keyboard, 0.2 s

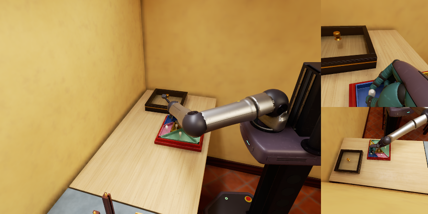R 64 769 1136, -36 85 38, 72 -1 69, 5, tips 15 31 124, 16 58 126, 7 45 63, -10 42 56, -22 41 51. Base. Camera 834, -1 52 85, 100 2 0

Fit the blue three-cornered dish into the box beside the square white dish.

> z5 thumb 0 -5 0 index -1 5 0
